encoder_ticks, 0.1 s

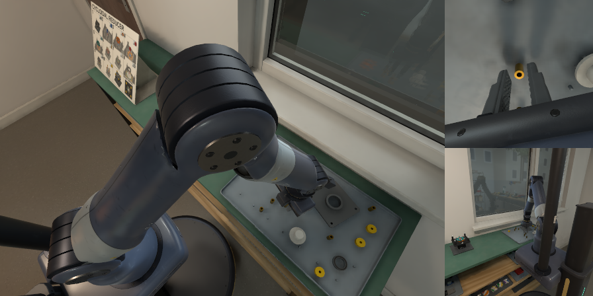R joints 28 52 90 0 38 -8, 460 -209 33, 0 0 -100, -33 -94 0, 24. Torso joints 557. Base. Camera 219 -229 691, 32 40 -86, 70 -71 -7
2362,2639,3073,2050,2481,1952,24,557,0,0,2048

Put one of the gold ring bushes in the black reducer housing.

2362,2640,3071,2049,2483,1952,0,557,0,0,2048
